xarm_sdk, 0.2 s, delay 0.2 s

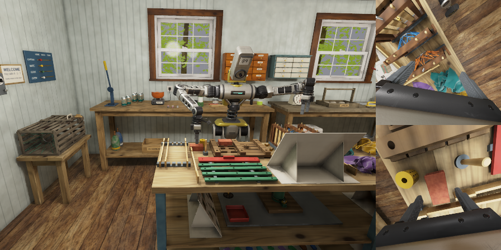R 435 -354 898, 0 0 -100, 100 -1 0, 80. L 360 430 1092, 0 0 -100, -71 71 0, 110. Base. Camera 1784 -455 1403, -96 3 -28, 2 100 1
right.set_servo_cartesian([435.4, -354.0, 898.0, -180.0, 0.2, 89.5])
right.set_gripper_position(615)
left.set_servo_cartesian([359.9, 429.5, 1092.1, 179.9, 0.2, -135.2])
left.set_gripper_position(850)
base.move(0.0, 0.0, 0.0)

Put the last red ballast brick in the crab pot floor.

right.set_servo_cartesian([434.6, -355.8, 882.0, -180.1, 0.3, 89.4])
right.set_gripper_position(584)
left.set_servo_cartesian([359.8, 429.6, 1092.1, 179.9, 0.1, -135.2])
